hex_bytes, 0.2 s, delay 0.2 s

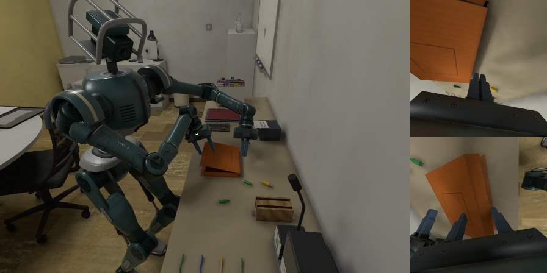R -4 585 965, 36 93 3, -93 36 10, 55. L 172 602 951, -12 81 -57, 99 8 -9, 3. Base. Camera 1435, -1 47 88, 100 2 0

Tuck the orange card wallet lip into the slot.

8057FB7F880080080080C800800800800800800F06800800800
